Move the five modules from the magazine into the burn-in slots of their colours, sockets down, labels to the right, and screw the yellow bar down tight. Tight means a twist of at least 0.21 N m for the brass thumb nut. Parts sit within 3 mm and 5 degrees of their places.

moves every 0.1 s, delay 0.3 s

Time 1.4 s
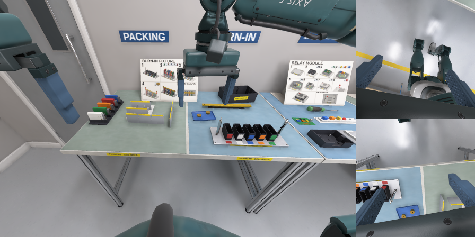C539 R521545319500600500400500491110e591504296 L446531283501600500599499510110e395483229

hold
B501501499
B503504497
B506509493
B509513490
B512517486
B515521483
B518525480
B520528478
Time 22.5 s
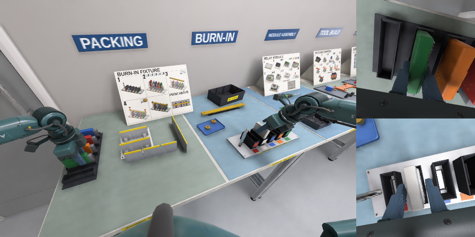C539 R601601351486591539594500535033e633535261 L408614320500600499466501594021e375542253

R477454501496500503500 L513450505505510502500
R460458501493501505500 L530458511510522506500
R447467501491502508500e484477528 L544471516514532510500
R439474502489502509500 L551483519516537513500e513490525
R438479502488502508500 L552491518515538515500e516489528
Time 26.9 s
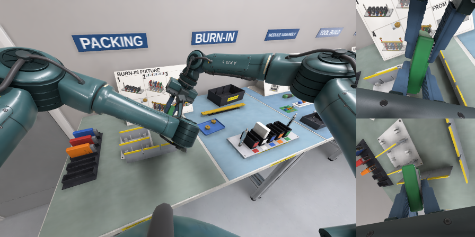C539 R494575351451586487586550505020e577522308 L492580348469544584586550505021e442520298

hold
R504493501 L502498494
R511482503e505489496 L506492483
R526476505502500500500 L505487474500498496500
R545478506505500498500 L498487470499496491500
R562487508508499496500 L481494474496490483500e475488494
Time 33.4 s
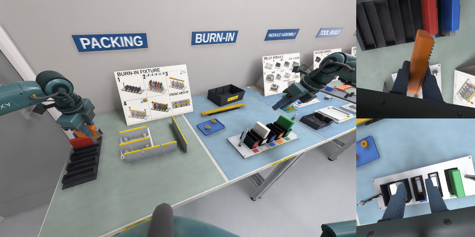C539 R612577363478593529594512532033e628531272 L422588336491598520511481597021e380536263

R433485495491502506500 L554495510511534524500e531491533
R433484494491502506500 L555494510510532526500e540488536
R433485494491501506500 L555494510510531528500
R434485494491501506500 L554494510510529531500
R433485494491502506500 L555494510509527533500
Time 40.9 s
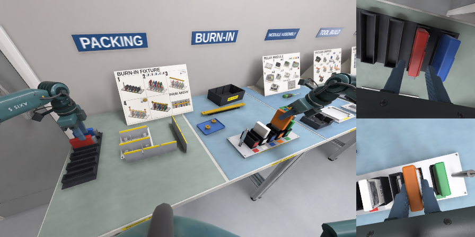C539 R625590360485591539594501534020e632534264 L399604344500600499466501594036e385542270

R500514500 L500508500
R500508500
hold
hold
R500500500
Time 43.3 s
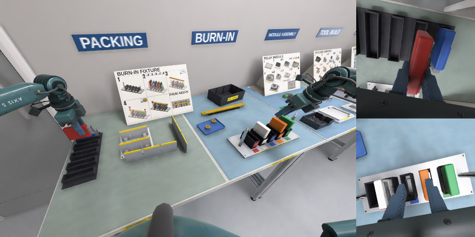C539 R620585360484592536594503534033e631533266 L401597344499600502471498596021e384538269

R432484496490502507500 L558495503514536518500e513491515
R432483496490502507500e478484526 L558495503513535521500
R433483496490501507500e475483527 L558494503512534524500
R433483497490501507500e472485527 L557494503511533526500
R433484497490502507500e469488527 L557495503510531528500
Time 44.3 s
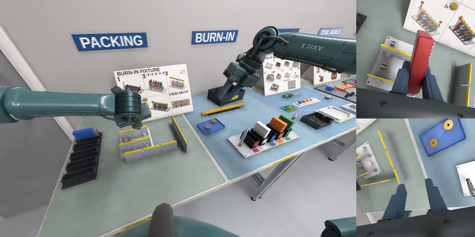C539 R546562357461592504591537519033e607517291 L464583347475571566592496539021e406527288

R438493496491501505500 L534495500504511522500
R452503495494501503500 L519497500502507512500
R471513496 L507498501501503505500
R487514497500500501500 L501499500
R496507499500500501500
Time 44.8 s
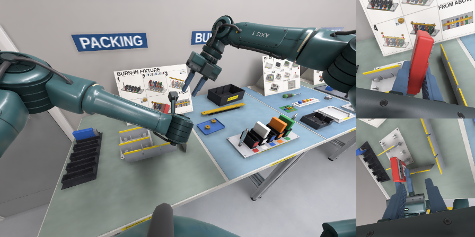C539 R511555355453587488587548509033e584515304 L490580348469546583589545508021e438521298

hold
hold
R500502500
R495509497e499499500
R490516495501501499500
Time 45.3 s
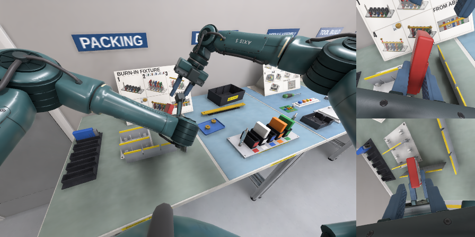C539 R503559353451586486586550507033e580517306 L492579348469544584587549506021e441520298

R486522494 L500500500
R485526495
R486525496
R488521497
R493513498
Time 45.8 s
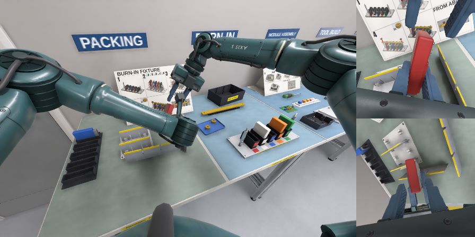C539 R499565352452587488587549507033e579517306 L492579348469544584587549506021e441521298

hold
hold
hold
R500500500500500500474
hold
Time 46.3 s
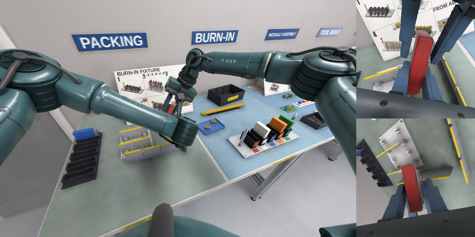C539 R494574350452587488587549507033e576521308 L492579348469544584587549506021e441521298

hold
hold
hold
R500500500500500500500
hold
hold
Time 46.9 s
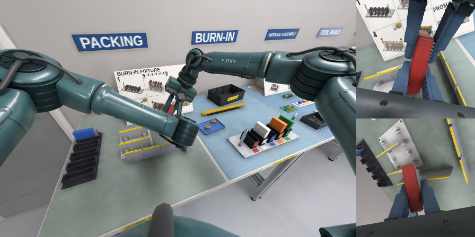C539 R494574350452587488587549507021e576521308 L492579348469544584587550506021e441521298

L500500500500500499515
hold
L500500500500500500500
hold
R504492501 L502497493
R511481502 L507491482
R526475502503500499500 L505487474500498496500
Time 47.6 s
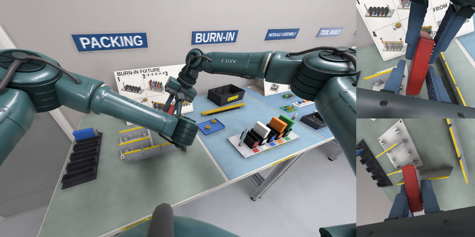C539 R494574350452587488587549507020e576521308 L492579348469544584587549506036e441521298

R546478501507499497500 L496488473498496490500e488490496
R562486501511498494500 L475494482496490481500e467490493
R578495502514497490500 L448503495494482472500
R576500498515495490500 L438509506492477465500
R573502496515496490500e549499464 L435513512491475464500e422527475
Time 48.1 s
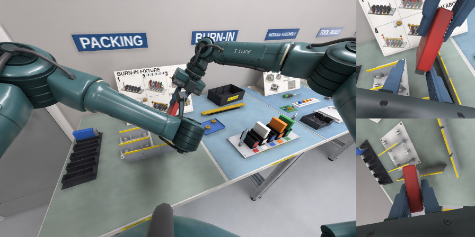C539 R503565350451587491587549508023e585517304 L494575339472547584590542507039e440517297

R575503496515496490500e546503461 L435514514491472466500e429530470
R575503496514496490500e543509460 L435513514490471469500
R575503496514497490500e540515459 L436512514489469472500
R575504496514497490500e536519458 L435512515489467473500
R572510496513497489500e532522457 L435512515488466475500
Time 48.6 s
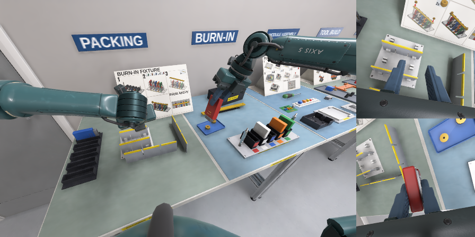C539 R544564350466593514592530524020e612515286 L463579342477574563589490544036e403526286

R566520496512497490500 L436512514487465478500
R551529497509498492500 L436511514486464481500
R528537498 L436512514485463484500
R508534500501500498500 L441512513486466487500
R501526500 L448515512487470491500
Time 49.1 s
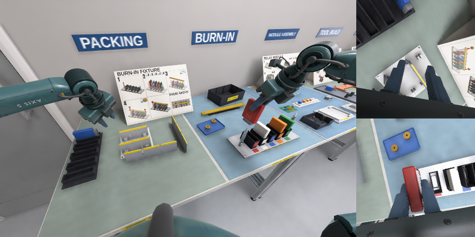C539 R582569348482592536594506534020e631526264 L428586350488594533536473589036e387534272

R500518500 L456516510488474494500
R501511500 L470520506492482497500
L486523503496492499500
L495518501
L499507501500500501500
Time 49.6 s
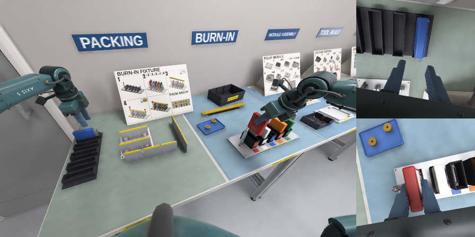C539 R589585347485591539594500534020e633533260 L398593356500600503474497596036e392538278

hold
hold
R499508501 L500508500
R498516501499500500500 L501516499
R499522501 L501522499
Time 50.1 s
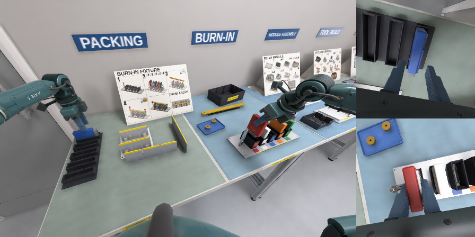C539 R589586347485591539594501534020e633533260 L395600356500600499467501594036e395541281

R500523500 L500524500
R500523499 L500521500
R499521500 L500517500
R499515500 L500509500
R500510500 L500504500
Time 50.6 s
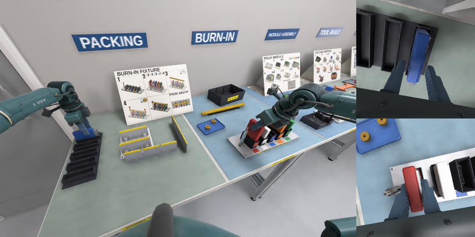C539 R589594347485591538594501534020e633534262 L395609356500600499467501594036e395545281

hold
R500503500
hold
hold
R500500500
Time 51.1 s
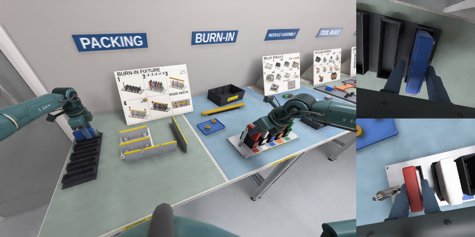C539 R589601347486591538594501534020e632535263 L395614356500600499467501594036e396547282

hold
hold
hold
R500500500500500500514 L500499500500500501472
hold
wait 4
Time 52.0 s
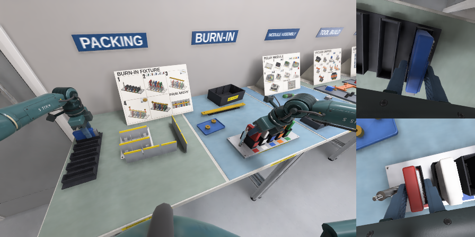C539 R589601347486591538594501534034e632535263 L395613356499600499467500594026e396547281

R500497500 L500496500
R500487500 L500484500
R499473500 L501469500
R497458500 L505454499501503500500
R489452501498500501500 L515450499504509502500
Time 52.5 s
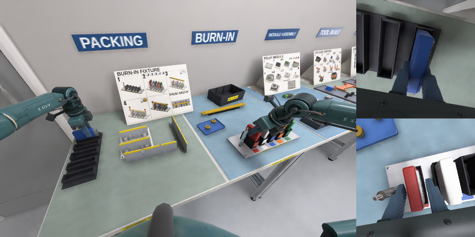C539 R589600347485591538594501534034e633535262 L395612356499600499467501594021e396547281

R475455502495501504500 L531460498509519505500
R462462503492501506500e486477524 L545473497512528508500
R452469504490502507500e480475531 L554483496514534511500
R446475505489502508500e475476534 L559490496515537514500
R441480505489502509500e471480536 L562494496514537517500
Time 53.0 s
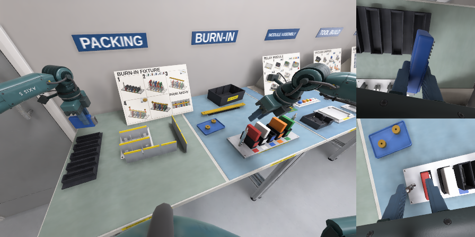C539 R581578348482592534594506533034e631531264 L404591356495599510487490599021e391538277

R440482505488502509500e468483535 L562495496513536520500
R441483504488503509500e466485533 L561496495512535523500
R440482505488503509500 L562496495511534525500
R440482505487502508500 L562494495510532527500
R441483505487502507500 L561494495510530529500
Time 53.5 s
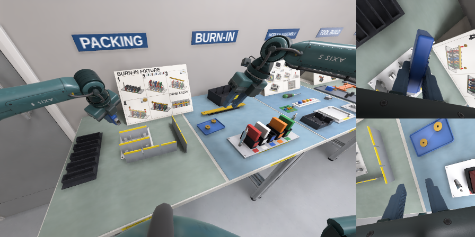C539 R551566351469594515593527526034e617519282 L436586354483589542556474579021e390534276

R441484504488502507500 L560494495509528531500
R442486504488502507500 L560494495508526533500
R449493502490502506500 L559493495508524534500
R459501501492501504500e466502513 L554494495507520533500
R473509499 L542495496505514526500
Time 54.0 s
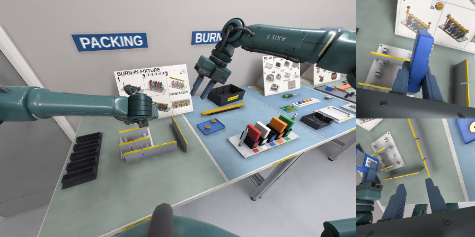C539 R522557353458590497589542515034e595514299 L466583351474569568594501535021e410529290

R485514498499500501500 L528496497503509517500
R494510499 L513498499501504509500
hold
L500500500
hold
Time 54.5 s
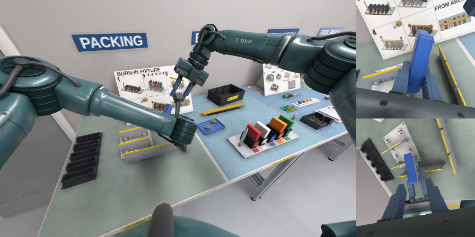C539 R503559353452587486587549508034e580516305 L492580349469544584587549506021e439523298

R500502500
R496510500500501501500
R491518499
R487524498500501500500
R485526497
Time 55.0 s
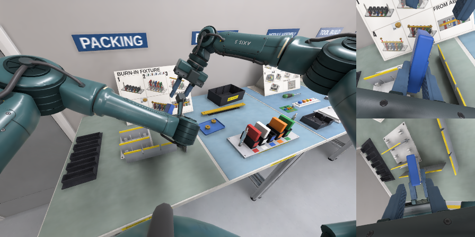C539 R502560353452587487586550508034e580517306 L492580349468544584586550507021e441523298

R486524497
R489520497
R493512498
hold
hold
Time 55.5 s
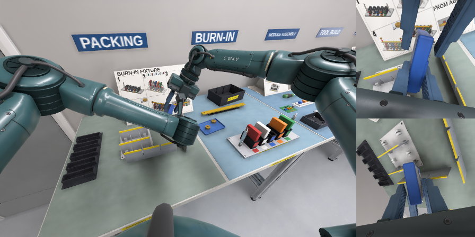C539 R495573352451586487586550507034e577522308 L492580349468544584586550507021e441523298

hold
hold
R500500500500500500473
hold
hold
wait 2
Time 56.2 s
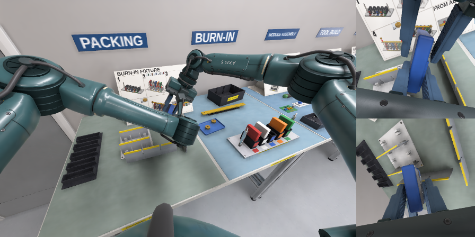C539 R494575352451586487586550507028e576523308 L492580349468544584586550507021e441523298

hold
hold
L500499500501500499500
hold
hold
R501500500500500501500 L500500500500500500515
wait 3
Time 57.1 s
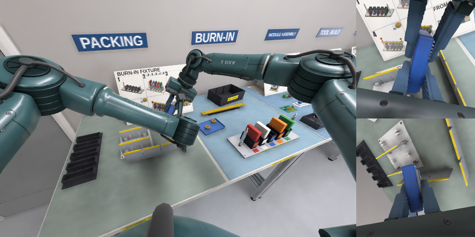C539 R494574352452587487587549507020e576523308 L492580349468544584586550507021e441523298

R501497500 L501499498
R507487502 L504495490
R517478503501500500500 L508490481
R534477504504500499500 L512484471e513480495
R550483504506499497500 L513480467e520466490
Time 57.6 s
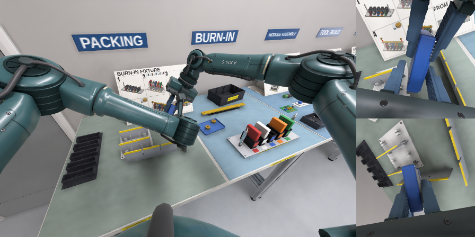C539 R495574352451586487586550507020e577523308 L492580348468544584586550507036e441523298

R564492506509498495500 L507479474e516466488
R573502506512497491500 L499482486e506478491
R569503503512497492500 L500490495
R568505502512498492500 L500497499
R569506502511498493500e539501470
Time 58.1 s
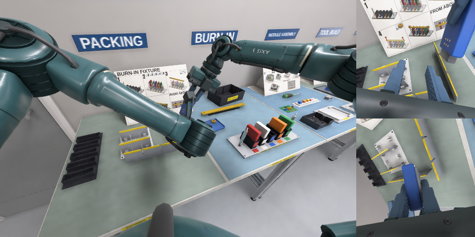C539 R518565354453588495588547512020e591519302 L497571335469544584586550506036e447511295

R568505502511497493500
R567504502511498493500
R568505502510498493500
R567505502510498493500
R568505502510498493500
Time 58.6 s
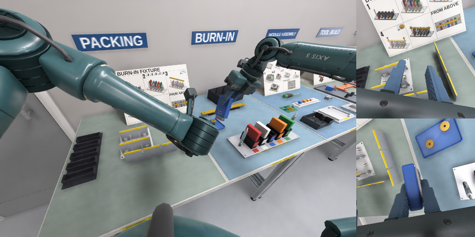C539 R555568355465593513592531525020e613519287 L497569334468544584586550507036e448509294

R567504502510498493500e520511471
R566506502509498492500
R565511502509499492500
R559518502508499493500
R540525501506499495500
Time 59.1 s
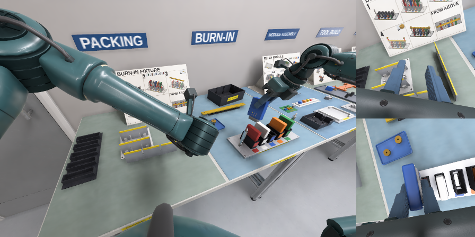C539 R591571356476592530594514532020e628527270 L497569334468544584586550507036e448509294

R520529500
R506527500501500499500
R501521500
R499512500
hold
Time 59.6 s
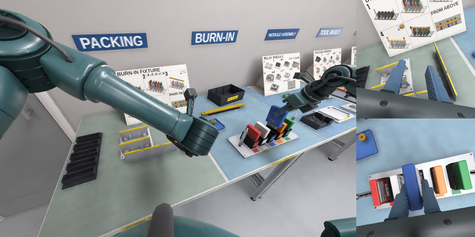C539 R613581356484591539594502535020e633534261 L497569334468544584586550507036e448509294

hold
hold
hold
R500500500504500501500
R500501500507501501500
R500505499507501502500
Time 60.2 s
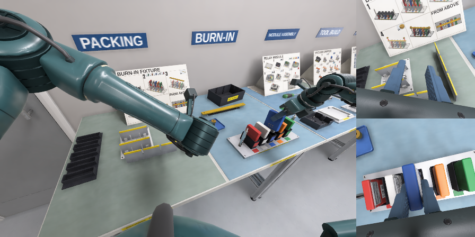C539 R613587356484591539594502535020e633535261 L497569334468544584586550507036e448509294

R499511500505500502500
R499518500
R500521500
R500523500
R500523500
